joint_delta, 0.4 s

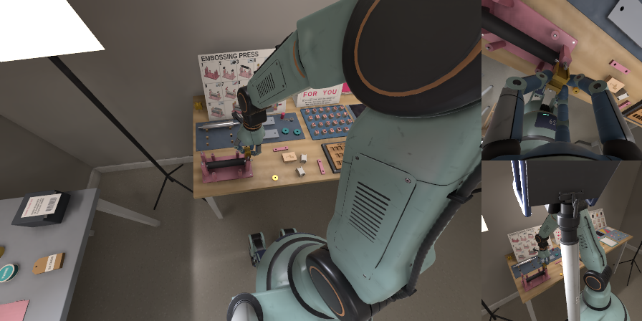R joints -17 15 119 -3 37 108, 379 119 135, 0 1 -100, 1 -100 -1, 18, tips 0 -24 148, 10 9 147, -10 9 147. Torso joints 267. Base. Camera 37 201 694, 47 -7 -88, -14 -99 0

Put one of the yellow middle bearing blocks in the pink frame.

R501507502500491498485t500517492i496489496m503489497 B500500500
